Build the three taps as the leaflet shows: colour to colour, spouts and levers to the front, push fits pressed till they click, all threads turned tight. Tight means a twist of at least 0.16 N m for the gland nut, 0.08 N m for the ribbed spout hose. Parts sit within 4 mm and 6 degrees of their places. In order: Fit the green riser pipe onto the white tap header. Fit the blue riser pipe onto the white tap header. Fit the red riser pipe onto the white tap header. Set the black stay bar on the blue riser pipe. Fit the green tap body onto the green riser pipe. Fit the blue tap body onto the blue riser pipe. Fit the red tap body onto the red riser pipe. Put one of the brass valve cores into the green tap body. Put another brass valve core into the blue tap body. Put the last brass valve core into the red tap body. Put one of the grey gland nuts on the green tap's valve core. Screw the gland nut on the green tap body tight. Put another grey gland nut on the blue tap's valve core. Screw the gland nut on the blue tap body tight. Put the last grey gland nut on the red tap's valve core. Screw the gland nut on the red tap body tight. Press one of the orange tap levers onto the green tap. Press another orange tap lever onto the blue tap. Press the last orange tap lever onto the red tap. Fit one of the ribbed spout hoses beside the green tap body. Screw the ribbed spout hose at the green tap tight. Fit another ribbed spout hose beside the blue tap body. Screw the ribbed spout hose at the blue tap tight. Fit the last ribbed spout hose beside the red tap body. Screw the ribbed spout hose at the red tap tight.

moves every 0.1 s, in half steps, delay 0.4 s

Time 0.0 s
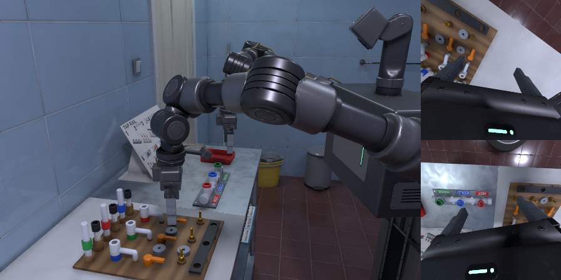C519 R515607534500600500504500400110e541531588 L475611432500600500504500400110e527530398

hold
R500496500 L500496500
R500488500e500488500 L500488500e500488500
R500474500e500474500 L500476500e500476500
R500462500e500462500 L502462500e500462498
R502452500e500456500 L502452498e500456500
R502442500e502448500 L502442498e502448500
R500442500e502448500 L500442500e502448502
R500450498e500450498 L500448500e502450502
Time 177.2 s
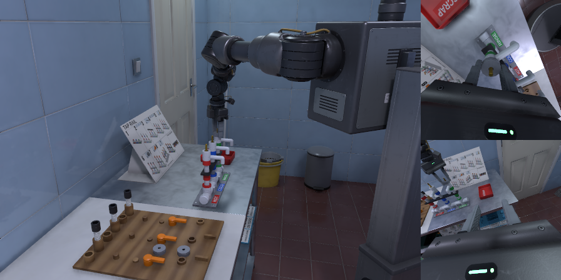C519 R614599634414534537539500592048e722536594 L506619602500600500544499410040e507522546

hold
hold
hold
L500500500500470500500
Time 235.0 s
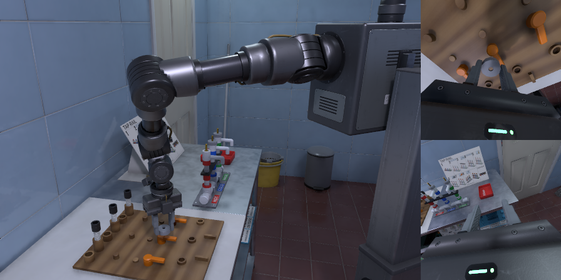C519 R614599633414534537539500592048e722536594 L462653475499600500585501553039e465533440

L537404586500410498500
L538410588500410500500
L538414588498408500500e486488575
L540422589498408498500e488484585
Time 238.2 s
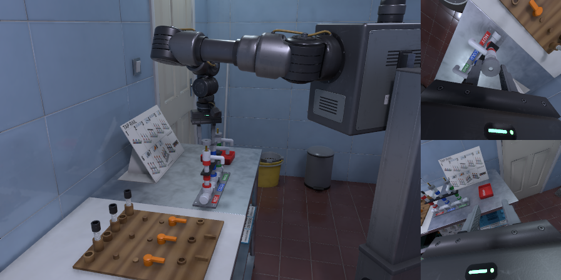C519 R614599633414535537539500592048e722537594 L494610551500600499402500481039e469516502

L500512500
L500512500
L500512500
L500512500
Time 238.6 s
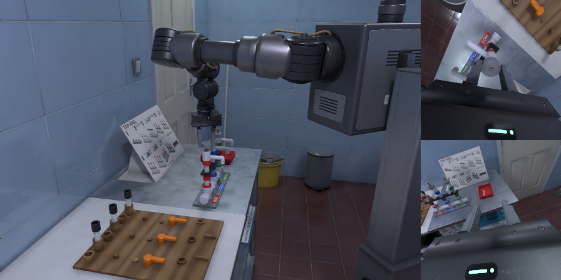C519 R614599633414535537539500592048e722537594 L494612551500600499402500481039e469518502

L500514500
L500512500
L500512500
L500512500
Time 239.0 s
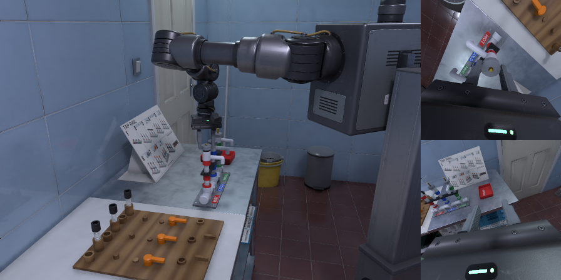C519 R614599634414535537539500592048e722537594 L494614551500600500402500482039e469519503

L500514500
L498514498
L498518498
L498500500
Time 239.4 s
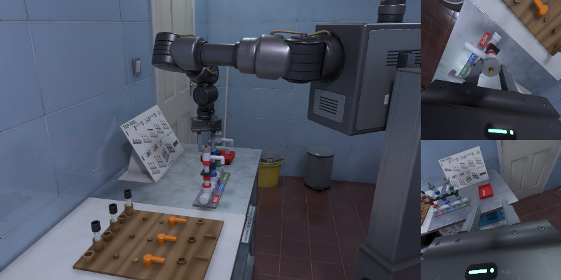C519 R614599634414535537539500592048e722537594 L494617551500600499402500481039e469521503

hold
hold
hold
hold
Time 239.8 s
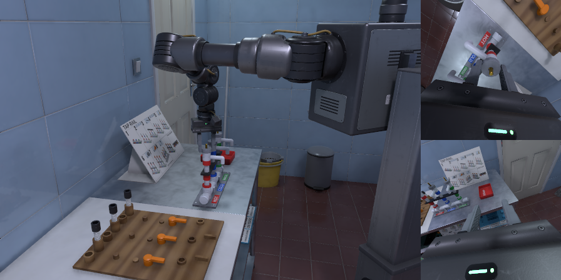C519 R615599633414534537539500592048e722537594 L494618551500600500402500481039e469521503

hold
L500504500500548500500
L500506500500596500500
L500506500500624500500e504488509
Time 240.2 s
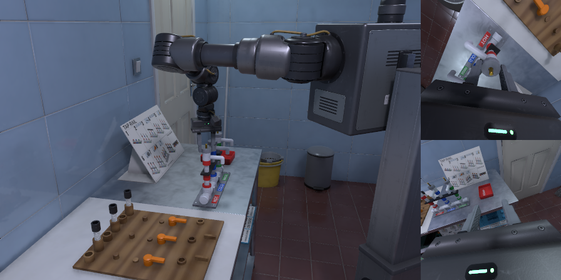C519 R614599633414534537539500592048e722537594 L494618551500600500402500481039e469521503

L500506500500628500500
L500506500500630500500
L500506500500630500500e501486504
L500506500500628500500
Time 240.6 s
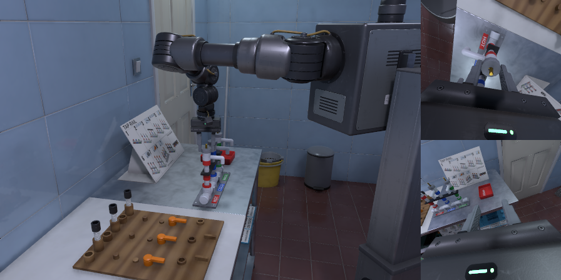C519 R614599633414534537539500592048e722537594 L494618551500600500402500520039e469521503

L500506500500628500500
L500506500500628500500
L500506500500630500500e498502498
L500506500500630500500
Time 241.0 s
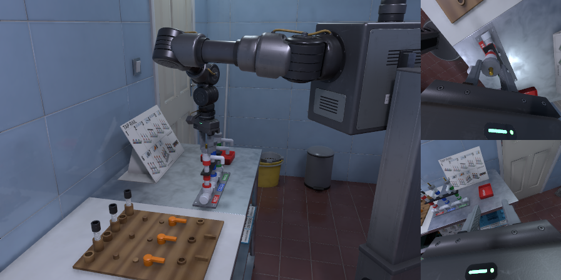C519 R614599633414534537539500592048e722536594 L494618551500600500451500587039e470518505

L500506500500628500500
L500506500500630500500e498508498
L500506500500628500500
L500506500500628498500
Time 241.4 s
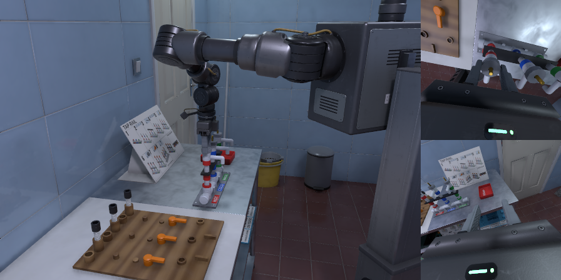C519 R614599633414534537539500592048e722536594 L494618551499600500534501594039e470516506

L500506500500628500500e500502500
L500506500500630500500
L500506500500630500500
L500506500500630500500e498504498
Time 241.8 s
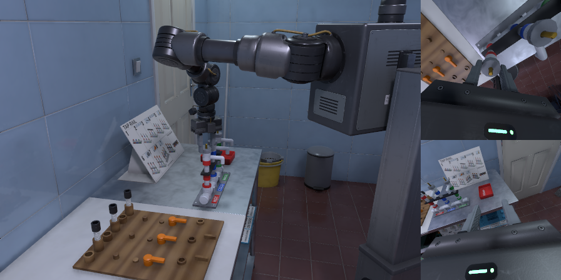C519 R614599633414534537539500592048e722537594 L494618551499600500593501536039e470517505

L500506500500630500500
L500506500498628500500
L500506500498620500500
L500506500500580500500
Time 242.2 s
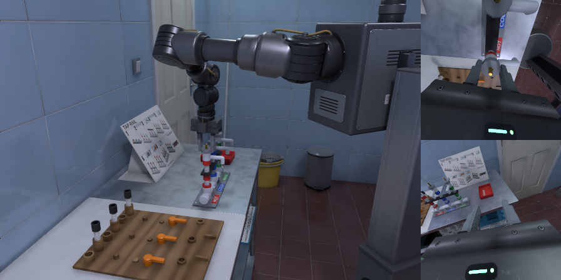C519 R614599633414534537539500592048e722536594 L494618551499600501593501463039e470516505

L500504500500536500500
hold
hold
L500500500
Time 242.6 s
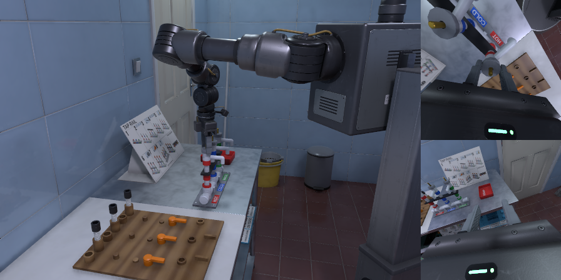C519 R614599633414534537539500592048e722537594 L494618551500600500526500403039e470516506

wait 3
L500500500500500500510
L500500500500500500508
hold
hold
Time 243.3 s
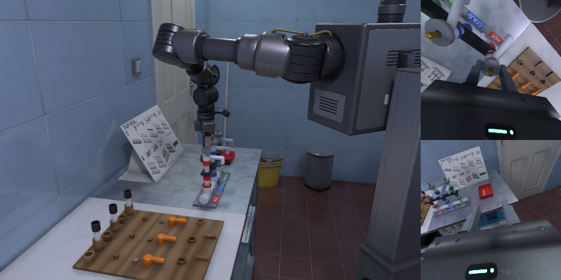C519 R614599633414535537539500592048e722537594 L494618551500600500519500402039e470515505

hold
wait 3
L500500500500496500500
L500502500500462500500
L500502498500416500500
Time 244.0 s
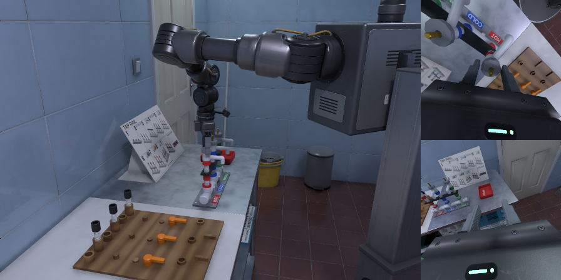C519 R614599634414535537539500592048e722537594 L494618551500600500519500402047e470515505

L498502498500386500500
L498500498500374500500
L500500500500372500500e497512495
L500500500500374500500
L500500500500374500500
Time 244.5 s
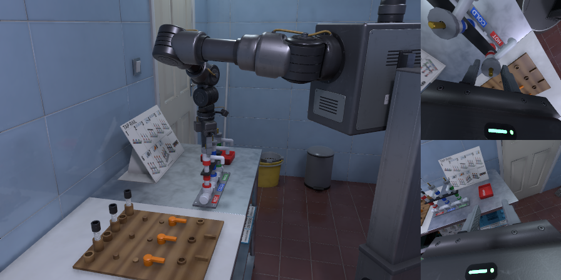C519 R614599634414535537539500592048e722537594 L494618551500600500534500406047e470516505

Re500498500 L500500498500372500500e497510495
L500500500500372500500
L500500500500372500500
L500500498500374500500
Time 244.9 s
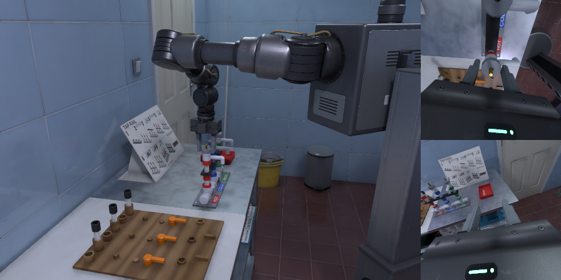C519 R614599633414535537539500592048e722537594 L494618551500600500596500472047e470519504

Re500500500 L500500498500374500500e498510498
L500500498500372500500
L500500500500372500500
L500500500500372500500
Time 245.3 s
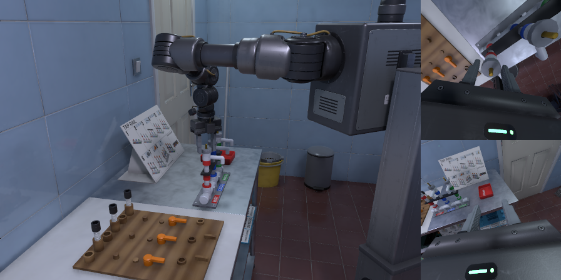C519 R614599634414535537539500592048e722537594 L494618551500600500584500554047e469522503

L500500500500372500500
L500500500500372500500e500504500
L500500500498374500500e502490509
L500500500498374500500
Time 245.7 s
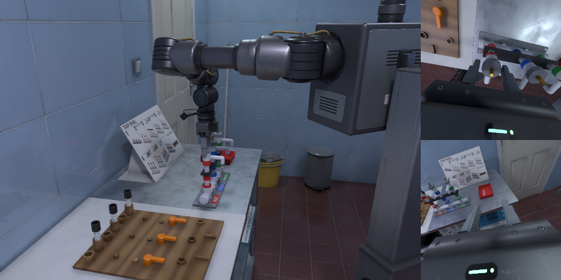C519 R614599634414535537539500592048e722537594 L494618551500600500525500597047e469524502

L502500500500372500500e500502500
L502498500500372500500
L500500500500376500500e500494500
L498502498500412500500
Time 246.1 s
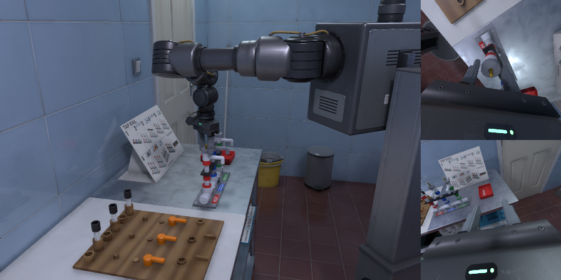C519 R614599633414535537539500592048e722537594 L494618551500600500434500575047e469525502

L500500500500458500500
hold
hold
hold
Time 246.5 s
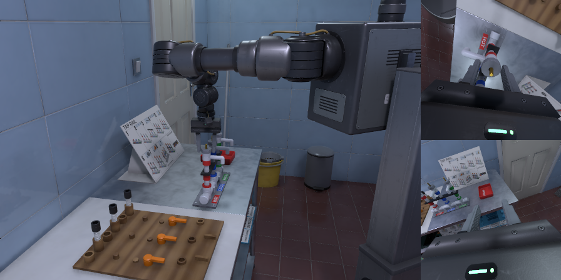C519 R614599634414534537539500592048e722537594 L494618551500600500400500500047e469526502

L500498500500500500460
L500498500500500500460
L500500500500500500460
L500500500500500500490
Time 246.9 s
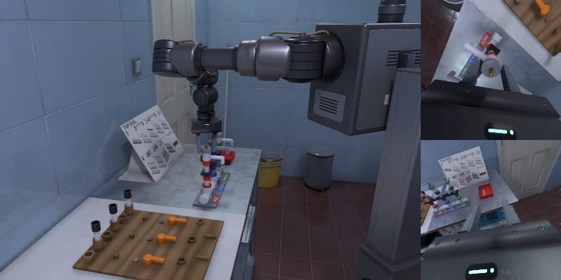C519 R614599634414535537539500592048e722537594 L494618551500600500402500481047e469525502

L500500500500518500490
L500500500500562500490e501490504
L500500500500602500500
L500500498500622500500e503482507
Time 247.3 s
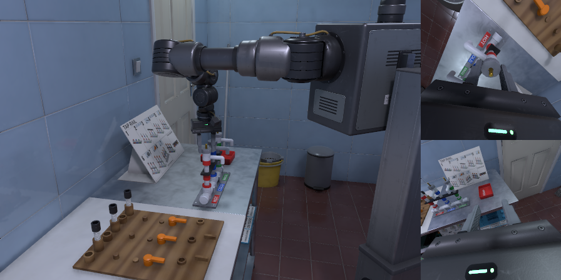C519 R614599634414535537539500592048e722537594 L494618551500600500402500481039e469525502

L500500500500626500500
L500500500500628500500
L500500498500628500500
L500500500500628500500e501484504
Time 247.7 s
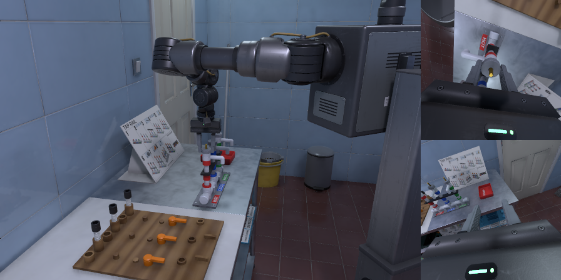C519 R614599633414535537539500592048e723537594 L494618551500600499401500517039e469524503

L500500500500628500500
L500500500500626500500
L500500500500626500500e505484507
L500500500500628500500
